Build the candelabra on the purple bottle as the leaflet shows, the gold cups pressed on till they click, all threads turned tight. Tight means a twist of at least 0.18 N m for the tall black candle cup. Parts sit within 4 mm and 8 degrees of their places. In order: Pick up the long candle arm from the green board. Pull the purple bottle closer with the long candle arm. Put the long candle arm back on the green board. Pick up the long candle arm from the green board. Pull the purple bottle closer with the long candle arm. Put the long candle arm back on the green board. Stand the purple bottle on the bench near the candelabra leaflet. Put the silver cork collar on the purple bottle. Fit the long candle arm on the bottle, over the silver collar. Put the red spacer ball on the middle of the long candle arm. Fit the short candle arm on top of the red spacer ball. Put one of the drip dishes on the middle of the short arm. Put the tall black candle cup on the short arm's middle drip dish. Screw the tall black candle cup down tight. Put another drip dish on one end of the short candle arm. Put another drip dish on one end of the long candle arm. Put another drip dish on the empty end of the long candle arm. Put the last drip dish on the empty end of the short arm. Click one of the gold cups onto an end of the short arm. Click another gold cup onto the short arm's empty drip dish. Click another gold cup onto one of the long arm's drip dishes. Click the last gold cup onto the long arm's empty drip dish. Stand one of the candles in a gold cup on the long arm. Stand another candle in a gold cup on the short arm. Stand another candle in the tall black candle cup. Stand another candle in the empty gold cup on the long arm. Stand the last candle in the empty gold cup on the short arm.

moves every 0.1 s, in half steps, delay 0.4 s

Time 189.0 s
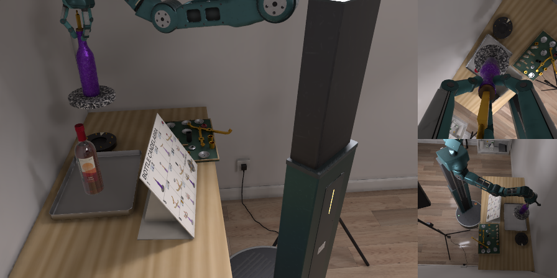C531 R392575547484599501597515521024t500481652i518510652m482511652e471558534

R510478407500476502500
R512480409500476502500
R516480410500476502500
R520478410500474502500
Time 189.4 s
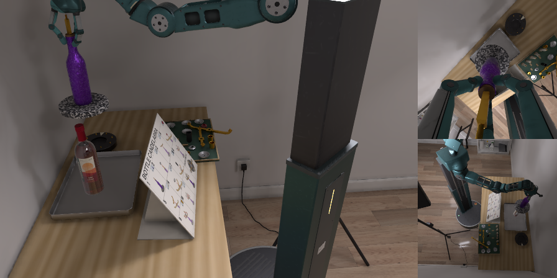C531 R390575528484599499591515538024t500481652i518510652m482511652e469559525

R522478410500474502500
R524480409500476502500
R528482411498476502500
R530482413498474502500
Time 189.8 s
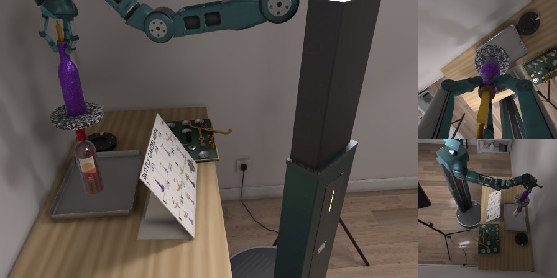C531 R391575509485599496584515553024t500481652i518510652m482511652e468561516

R533482415500474502500
R537482414500474502500
R541484416500474500500
R543486418500474500500
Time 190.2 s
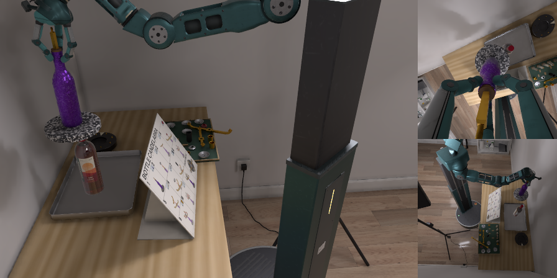C531 R394576490485599494573515567024t500481652i518510652m482511652e468563507

R545488420500474502500
R549490421498472502500
R551490423498472502500
R554492425500474500500
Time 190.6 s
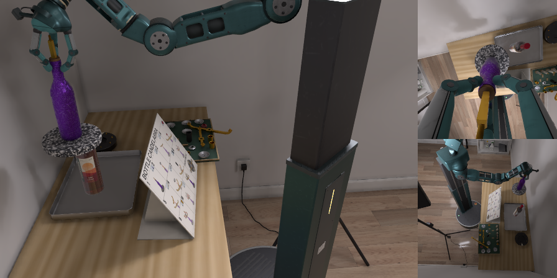C531 R400576472487599491559514580024t500481652i518510652m482511652e468564498

R556496427500474500500
R558498429498472500500
R560502432498472502500
R560506434500472502500
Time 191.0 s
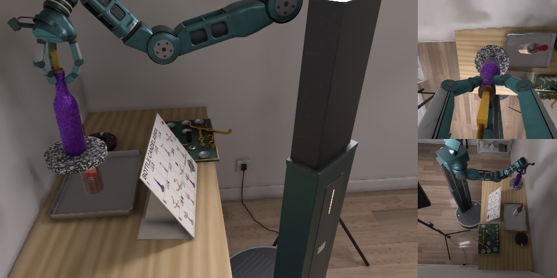C531 R408578455489599489542515589024t500481652i518510652m482511652e471568490

R563510436500472500500
R563516442500474500500
R560522448498476500500
R554528457498478500500
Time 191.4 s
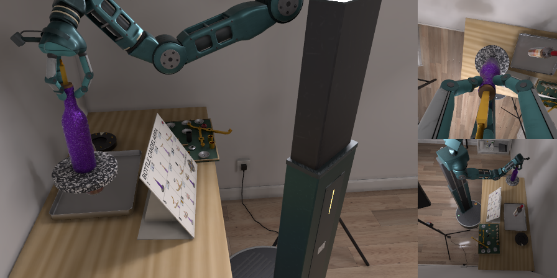C531 R419582440491599487524515596024t500481652i518510652m482511652e474572481

R543530468498482500500
R534528479500486502500
R523524490500492502500
R518520494498494502500
